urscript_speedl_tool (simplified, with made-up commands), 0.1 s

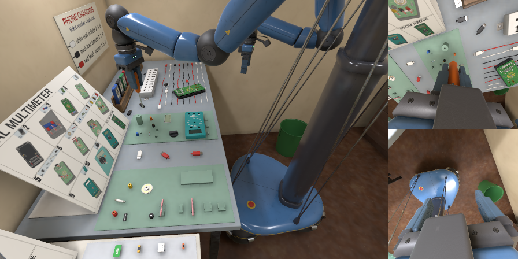R 255 410 975, 0 100 0, 36 0 93, 94. L -239 334 675, 2 100 0, 43 -1 90, 23. Base. Camera 509, -3 65 76, 100 4 0

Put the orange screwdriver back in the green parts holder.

right: speedl(in_tool([0.000, 0.000, 0.000, 0.00, 0.00, 0.00]), a=5)
right: rq_move(1)
left: speedl(in_tool([0.035, -0.095, 0.020, 0.07, -0.02, -0.87]), a=5)
left: rq_move(255)
set_base([0.000, 0.000, 0.00])
